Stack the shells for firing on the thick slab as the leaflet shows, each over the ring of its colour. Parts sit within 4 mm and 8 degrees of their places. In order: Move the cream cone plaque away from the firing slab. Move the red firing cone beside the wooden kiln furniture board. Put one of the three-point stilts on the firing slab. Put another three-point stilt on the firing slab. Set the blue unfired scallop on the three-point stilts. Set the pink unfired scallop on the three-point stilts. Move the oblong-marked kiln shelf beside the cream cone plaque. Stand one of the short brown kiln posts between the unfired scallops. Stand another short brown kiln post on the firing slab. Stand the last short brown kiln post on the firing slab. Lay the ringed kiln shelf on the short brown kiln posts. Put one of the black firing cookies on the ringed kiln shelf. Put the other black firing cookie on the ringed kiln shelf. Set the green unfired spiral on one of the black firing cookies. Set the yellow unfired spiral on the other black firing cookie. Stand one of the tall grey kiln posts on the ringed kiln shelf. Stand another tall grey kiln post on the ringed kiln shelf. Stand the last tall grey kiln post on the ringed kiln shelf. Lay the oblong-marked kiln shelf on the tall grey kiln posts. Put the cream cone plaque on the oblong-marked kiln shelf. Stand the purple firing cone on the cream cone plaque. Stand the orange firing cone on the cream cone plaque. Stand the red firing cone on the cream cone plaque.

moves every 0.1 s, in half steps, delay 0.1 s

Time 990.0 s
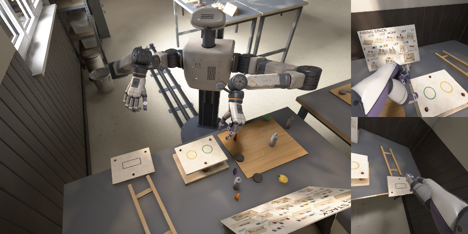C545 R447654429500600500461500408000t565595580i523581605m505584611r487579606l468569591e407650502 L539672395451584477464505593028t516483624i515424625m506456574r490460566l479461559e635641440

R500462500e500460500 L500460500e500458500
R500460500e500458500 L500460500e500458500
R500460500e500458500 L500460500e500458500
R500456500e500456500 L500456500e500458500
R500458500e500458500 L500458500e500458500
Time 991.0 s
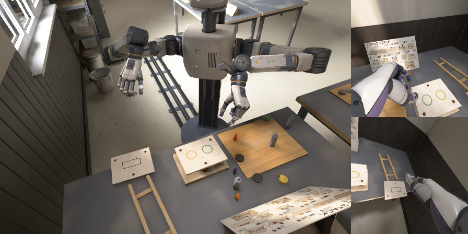C545 R447633429500600500461500408000t565595580i523581605m505584611r487579606l468569591e407628502 L539650395452584477464505593028t516483624i515424625m506456574r490460566l479461559e635619440

R500462500e500460500 L500462500e500460500
R500460500e500458500 L500460500e500458500
R500456500e502456499 L500454500e500456500
R500456500e500458500 L500456500e500458500
R500458500e502458499 L500458500e500460500
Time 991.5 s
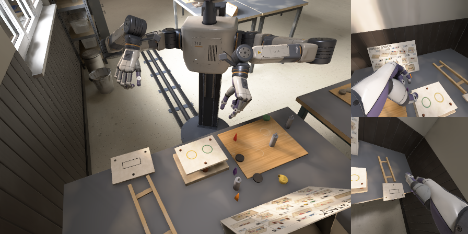C545 R447622429500600500461500408000t565595580i523581605m505584611r487579606l468569591e407618502 L539639395451584477464505593028t516483624i515424625m506456574r490460566l479461559e635609440

R500462500e500462500 L500462500e500462500
R500462500e500462500 L500462500e500462500
R500462500e500462500 L500462500e500462500
R500462500e500462500 L500464500e500462500
R500466500e500464500 L500466500e500464500
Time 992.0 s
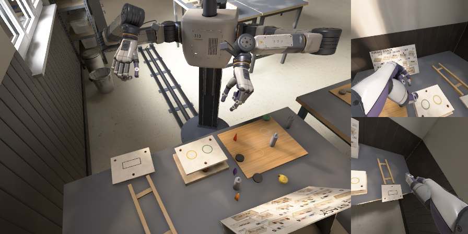C545 R447612429500600500461500408000t565595580i523581605m505584611r487579606l468569591e407608502 L539630395452584477464505593028t516483624i515424625m506456574r490460566l479461559e635599440

R500474500e498468501 L500474500e502466499
R500484500e497478504 L500484500e502474499
Le500486500
hold
hold
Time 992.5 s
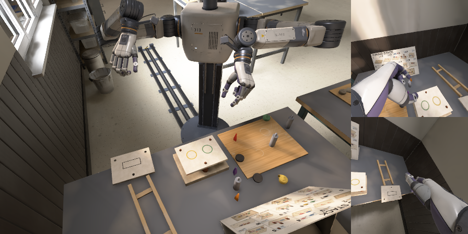C545 R448608429500600500461500408000t565595580i523581605m505584611r487579606l468569591e406601503 L539625395452584477464505593028t516483624i515424625m506456574r490460566l479461559e635592440

hold
L500498500
Lt499502501i500497501m500500502
Lt499509501i501489501m500500513
Lt499519501i504481501m499484537
Lt500523499i507476499m499452548
Lt501518498i506484498m501441536
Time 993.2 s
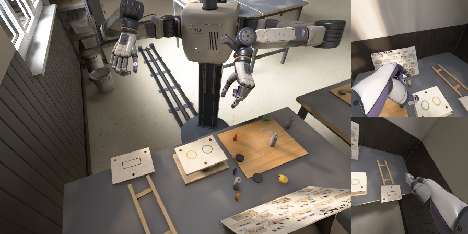C545 R447608429500600500461500408000t565595580i523581605m505584611r487579606l468569591e406601503 L539625395451584477464505593042t515492626i516413627m506456589r490460566l479461559e635592440

Lt501512497i505491498m502451515
Li503495499m501479501
Lm500492499
Lm500497500
hold
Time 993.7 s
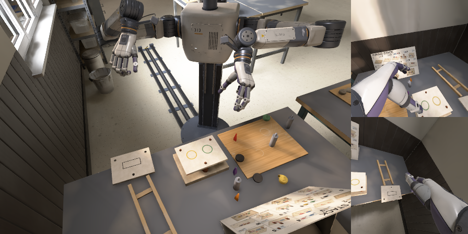C545 R447608429500600500461500408000t565595580i523581605m505584611r487579606l468569591e406601503 L539625395451584477464505593096t515512623i524394624m506396625r490460566l479461559e635592440

hold
L505516497501500497500t500484501i500514501m500512500
L509536496503500492500t500483501i500515501
L517562494507500486500t500484501i500514501m500511500
L522578490508500483500t500487500i500511500m500512500
L525594488508500480500t499492500i500510500m500512500
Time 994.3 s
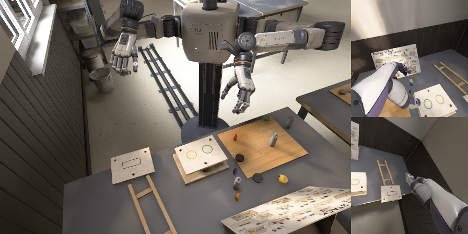C545 R447608429500600500461500408000t565595580i523581605m505584611r487579606l468569591e406601503 L541632394456587479464505593075t516496624i524408625m506405625r490460566l479461559e635594439

L526600490508500480500t499494500i500504500m500511500e498530492
L528602489508500480500i500504500m500505500e494526492
L528600489508500480500t500497500i500502500m500501500e491526491
L526600490510500480500t501491499i499506499m500502499r500500498l500499499e488528488
L526602490510500480500t501497500i500501500m500503500r499500500l500499500e482530486
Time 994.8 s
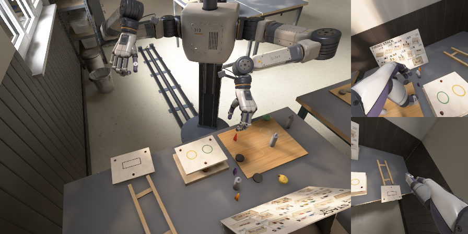C545 R447608429500600500461500408000t565595580i523581605m505584611r487579606l468569591e406601503 L548657392471595486465503594055t515488624i524418626m506418625r490460566l479461559e634601437

L525602488509500478500t500502500m500501500r500500501l500500501e477530484
L525604488509500478500r500500501e474532483
L525602488510500475500e466532480
L523602489510502475500e463532478
L523598492508502480500
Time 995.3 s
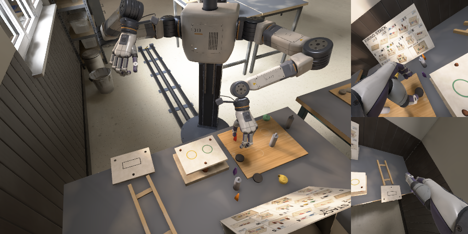C545 R447608429500600500461500408000t565595580i523581605m505584611r487579606l468569591e407601503 L555683389490599495466502594053t515487624i524419626m506419625r490460566l479461560e629609433

L519590493506500488500
L515572495
L508550498499500498500
L504524498
hold
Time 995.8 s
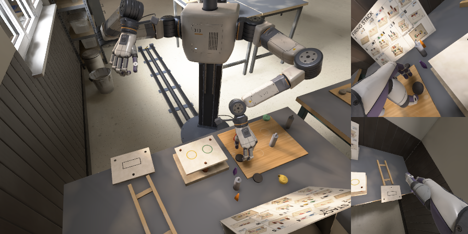C545 R448608429500600500461500408000t565595580i523581605m505584611r487579606l468569591e407602503 L560703388500600499467501594054t515487624i524419626m506419625r490460566l479461560e623618431

hold
L500500500
hold
L500508500
L498522501e489504496
L498536501
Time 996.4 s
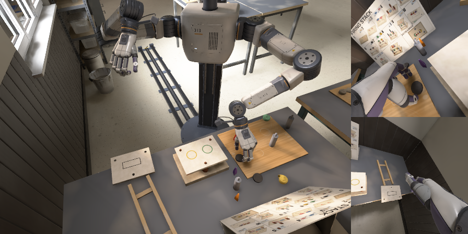C545 R448608429500600500461500408000t565595580i523581605m505584611r487579606l468569591e407602503 L560706388500600499467501594054t515487624i524419626m506419625r490460566l479461560e623619431

L498538501
L501530502
L500514500
hold
hold
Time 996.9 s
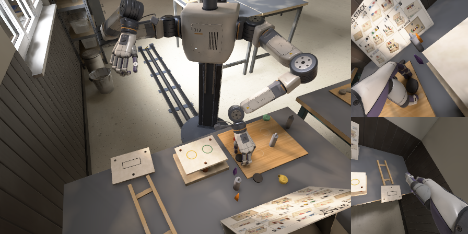C545 R448608429500600500461500408000t565595580i523581605m505584611r487579606l468569591e406601503 L560712388500600499467501594054t515488624i524419626m506419625r490460566l479461560e621622431

Lt500487500i500512500m500512500
hold
Lt500488500i500512500m500512500
Lt500499500i500501500m500500499
Lt501495499i499501499m500501499r500500498l500500498
Lt501491498i499503499m500503498r500500497l501500497
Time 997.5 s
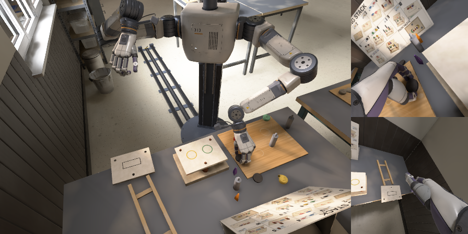C545 R447608429500600500461500408000t565595580i523581605m505584611r487579606l468569591e406601503 L560712388500600499467501594036t515480625i524429626m506428625r490460566l479461560e621622431

hold
Lt500494499m500505499r500500497l501499497
Li500505499r500500497
Ll500500498
Lm500504499r500500497l500500498
L500498500
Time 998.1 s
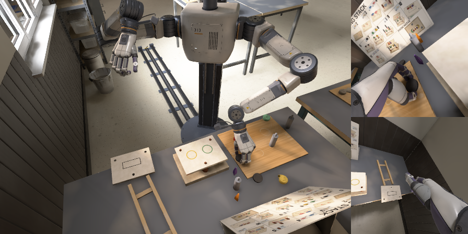C545 R447608429500600500461500408000t565595580i523581605m505584611r487579606l468569591e406601503 L560712388500600499467501594035t515479624i524429625m506428625r490460561l479460555e621622431

L500482500
L500460500t500493499i499503499r500499498l500499499
L500432500
L494414501e514454502
L476404500e498450496
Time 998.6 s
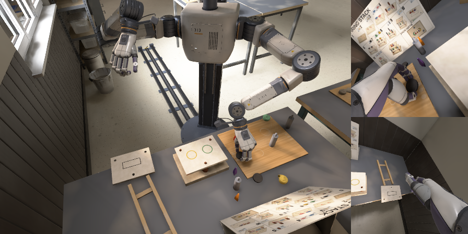C545 R447608429500600500461500408000t565595580i523581605m505584611r487579606l468569591e406601503 L560705388500600499467501594035t515479624i524429625m506428625r490459558l479460553e623619431

L455410504r499499499l500499499e479456488
L427432506502500499500e449472480
L406458507e425486473
L393482507e402498471
L390498506e398506475
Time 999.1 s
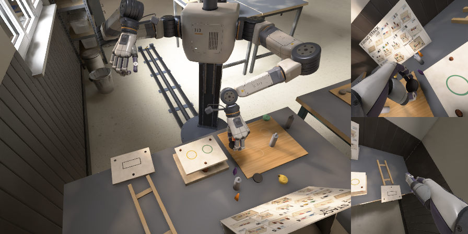C545 R448608429500600500461500408000t565595580i523581605m505584611r487579606l468569591e406602503 L547686389500600499467501594035t515479624i524429625m506428625r490458557l478458552e615610428

L395512508e404516484
L406518507e406520489
L434524505
L461526503
L485518501
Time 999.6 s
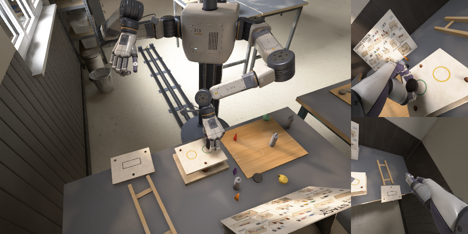C545 R447608429500600500461500408000t565595580i523581605m505584611r487579606l468569591e407602503 L522688391501600499467501594035t515479624i524429625m506428625r490458557l478458552e592613424

hold
hold
hold
hold
L500504500502500499500
L498506501503500496500
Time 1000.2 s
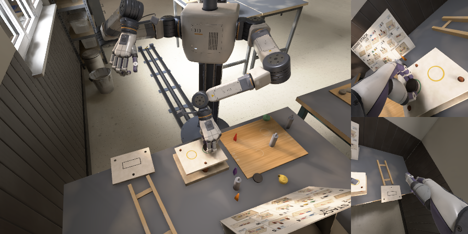C545 R447608429500600500461500408000t565595580i523581605m505584611r487579606l468569591e407602503 L520691391501600499467501594035t515479624i524429625m506428625r490458557l478458552e590615424

L498510501
L497512499
L499510498
L500504500t500495499i500502500m500503499
Lt500498500i500501500m500501500
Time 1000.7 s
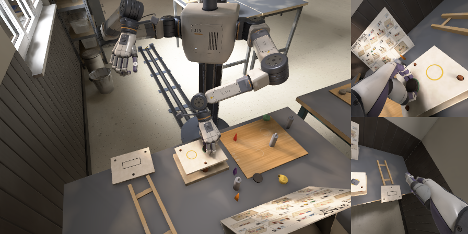C545 R447608429500600500461500408000t565595580i523581605m505584611r487579606l468569591e407602503 L520693391502600500467500594035t515479624i524429625m506428625r490458557l478458552e588616424

Lt500501500i500499500m500499500
Lt500503500i500497500m500497500
Lt500505500i500495500m500495500
Lt500507500i500492500m500493500r500501504l500501502
Lt500505500i500494500l501503503
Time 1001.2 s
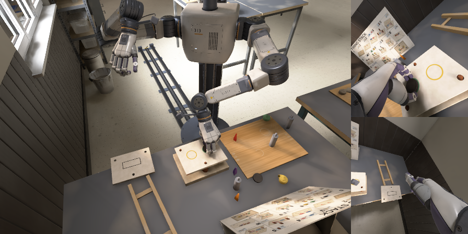C545 R447608429500600500461500408000t565595580i523581605m505584611r487579606l468569591e407602503 L520693391502600500467500594041t515482624i524426625m506426625r490458557l478458552e588616424

Ll500501503
Lr500500502
Lr500500502l500500502
hold
Lr500500502
Lr500500502l501500502
Lr500500502
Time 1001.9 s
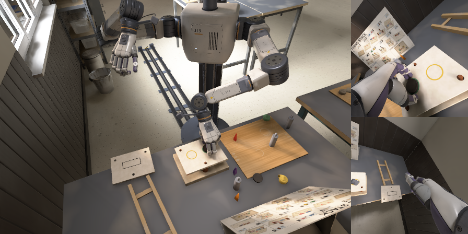C545 R447608429500600500461500408000t565595580i523581605m505584611r487579606l468569591e407602503 L520693391502600500467500594051t514487624i524421625m506420625r490459564l478461557e588616424

Lr500500502
Ll500500501
L502490499t501501500i500498500m500499500r500501501l500500501
L505474497
L523464487500502500500
L549468472504508503500t500501500m500499500e561474502
L572486457505516506500e588480507
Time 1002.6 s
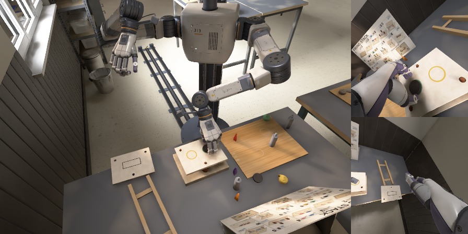C545 R447608429500600500461500408000t565595580i523581605m505584611r487579606l468569591e407602503 L522689390502600500467501594053t515487624i524419625m506419625r490460566l478461559e591614424

L588506447507526510500e606490514
L594524447510530511500e608504522
L597530443510528511500e601510527
L597530443510526511500e586510528
L595532444510526511500
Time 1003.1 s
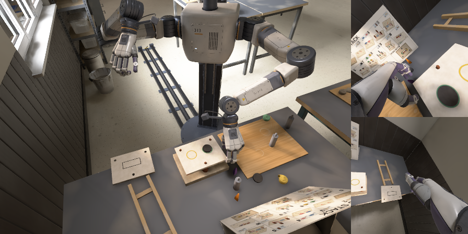C545 R448608429500600500461500408000t565595580i523581605m505584611r487579606l468569591e407601503 L543690377496600507487492599054t515488624i524419625m506419625r490460566l479461559e615612428

L594530442510528511500
L594532442511528508500
L590534446511528508500
L578536454510524506500e510522506
L560536467506516504500
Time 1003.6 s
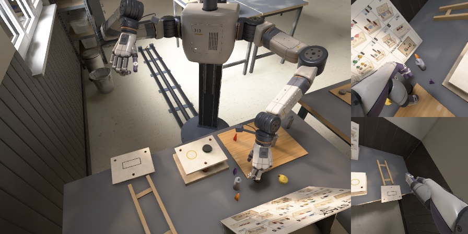C545 R448608429500600500461500408000t565595580i523581605m505584611r487579606l468569591e407602502 L566699364490598519512482598054t515488624i524419625m506419625r490460566l479461559e628617434

L535536481
L517532494
hold
hold
L499500503
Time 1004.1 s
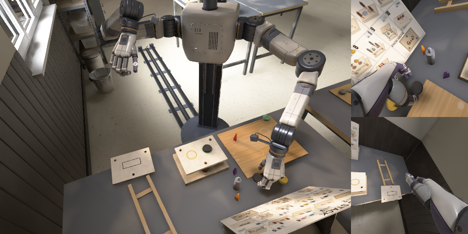C545 R447608429500600500461500408000t565595580i523581605m505584611r487579606l468569591e406601503 L575706359490597522519480596054t515488624i524419625m506419625r490460566l479461559e628622434

hold
L500502500
L497514504
L495530509499502498500
L496538511
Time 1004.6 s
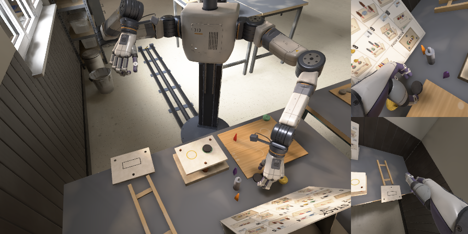C545 R447608429500600500461500408000t565595580i523581605m505584611r487579606l468569591e406601503 L575707359490597522519480596054t515488624i524419625m506419625r490460566l479461559e628622434

L497534508
L498522505
hold
hold
Lt500494500i500506500m500505501
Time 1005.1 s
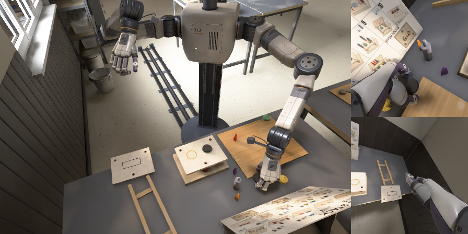C545 R448608429500600500461500408000t565595580i523581605m505584611r487579606l468569591e406601503 L574713361491597521519481596054t515488624i524419625m506419625r490460566l479461559e627625434

Lt500488500i500512500m500511501
Lt500488500i500512500m500511500
Lt500496500i500504500m500504500
Lt500497499i499501499m500501499r500500499
Lt500492498i499502499m500503499r500500497l500500497
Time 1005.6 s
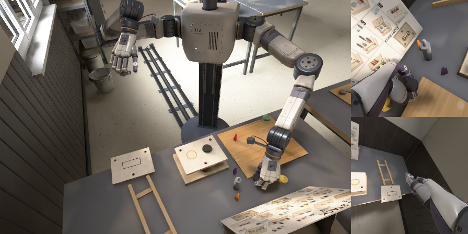C545 R447608429500600500461500408000t565595580i523581605m505584611r487579606l468569591e406601503 L574713361491597521519481596036t515479625i524428625m506428625r490460566l479461559e627625434

Lt500491498i499503499l501500497
Li500505499m500505499r500500497
Lt501492499r500500497l501499498
Ll501499498
Li499504500r500500497l500500498
Lr500499497l500500498
